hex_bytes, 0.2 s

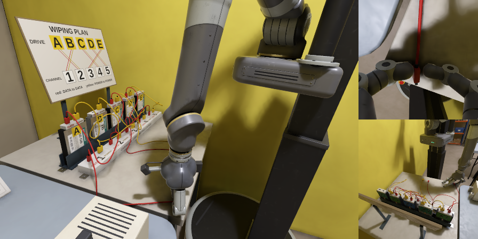R 22 447 407, -1 100 6, -15 -6 99, 12, tips 0 -19 158, 30 123 158, 0 17 160, -30 121 160. Base. Camera 454, 3 39 92, 100 -8 0

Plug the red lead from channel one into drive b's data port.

800800800800800800EB880080080080080C7F2800800800800800800800800800
